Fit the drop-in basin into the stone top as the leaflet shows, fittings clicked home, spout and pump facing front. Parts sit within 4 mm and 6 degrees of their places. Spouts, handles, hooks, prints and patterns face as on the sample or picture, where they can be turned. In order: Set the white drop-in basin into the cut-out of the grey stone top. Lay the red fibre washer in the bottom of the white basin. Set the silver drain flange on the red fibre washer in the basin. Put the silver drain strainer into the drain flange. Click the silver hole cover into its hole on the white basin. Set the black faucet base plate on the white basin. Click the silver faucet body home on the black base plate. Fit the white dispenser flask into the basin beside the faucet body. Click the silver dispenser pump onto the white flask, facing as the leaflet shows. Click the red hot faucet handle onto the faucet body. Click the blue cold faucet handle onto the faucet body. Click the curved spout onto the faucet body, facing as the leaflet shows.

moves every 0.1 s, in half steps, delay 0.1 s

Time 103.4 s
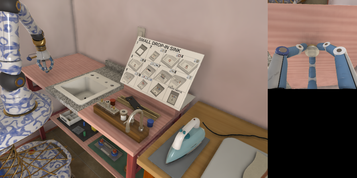C530 R357644543500599515468486594030t500477645i519510646m480511646e361533470

R595498505521526497500
R598498505518528497500
R600500506514530496500
R601500508505530497500
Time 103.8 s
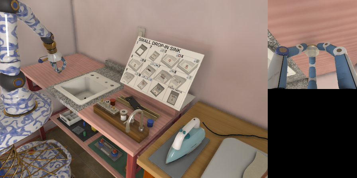C530 R378643545506595529486472595030t500477645i519510646m480511646e362532465

R603498509497530500500
R603498509490530505500
R600498509484530507500
R596500511479526509500i474487485m526487485
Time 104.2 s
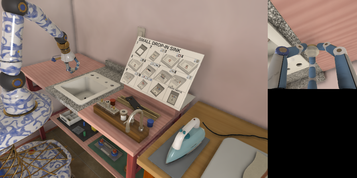C530 R400643547510597524508475597030t500477645i519510646m480511646e369534469

R594498510478524510500
R594498510477522512500
R590500509480518512500
R582504509484514510500
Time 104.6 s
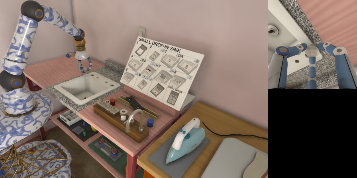C530 R421643548504600506526493596030t500477645i519511646m480512646e382541481

R559510505490510505500
R534516503496506502500
R514512502
hold
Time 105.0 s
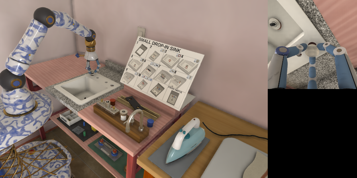C530 R431645549500600499533501595030t500477645i519511646m480512646e391548488

hold
hold
hold
R500504500502500501500
R500508500503500503500
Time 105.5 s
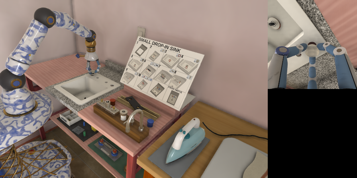C530 R432646549500600499533501595030t500477645i519511646m480512646e391548488

R498510499502500504500
R498510499
R500510500
R500508500
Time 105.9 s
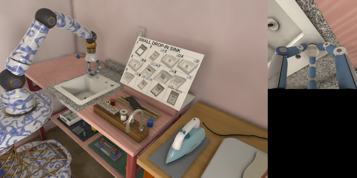C530 R431648549498600501533500594030t500477645i519511646m480512646e392549488

R500506500
R500506500
R500506500
hold
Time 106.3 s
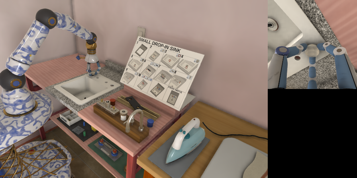C530 R432649549498600501533500594030t500477645i519511646m480512646e393550489

hold
Rt500515494i479489489m521489489
Rt500506498i491496497m509496497
Rt500499500i501500500m499500500
Rm499501500
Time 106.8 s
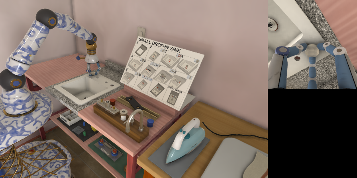C530 R432650549498600501533500594030t500476646i520511646m480512646e393550489

R500502500t500499500i501501500m499501500
Rt500498500i501501500m498501500
hold
Rt500499499i501501499m498501500
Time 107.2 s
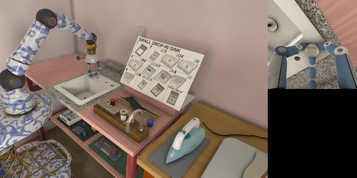C530 R431650549498600501533500594035t500474646i522512647m478513646e393550489

Rt500500499
Rt500501500i501501500m498501501
hold
Rt500501500
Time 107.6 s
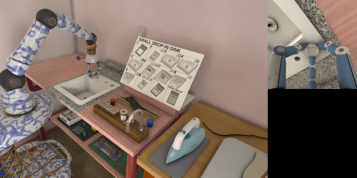C530 R431650549498600501533500594036t500473645i522512646m478513645e393550489

Rm498502501
R500500500
R501488498500500497500
R503476497498500496500m498501501
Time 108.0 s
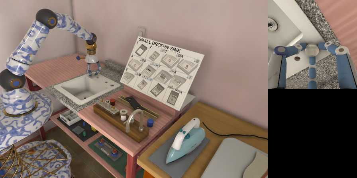C530 R431650549498600501533500594036t500474645i523513646m477513646e393550489

R501480498t500499500i501501500
Rt500498501i502501500
hold
Rt500498501i501501500
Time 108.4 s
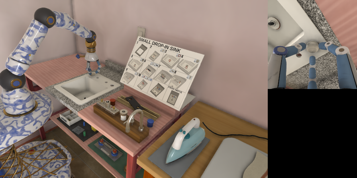C530 R432646549500600500533500595040t500473646i524513646m475514647e391548488

Rt500501500i499500500m502499500
Rt500507500i493497500m507496500
Ri495497500m505497500
Rt500505498i493496497m507496497
Rt500501500i499500500m501499500
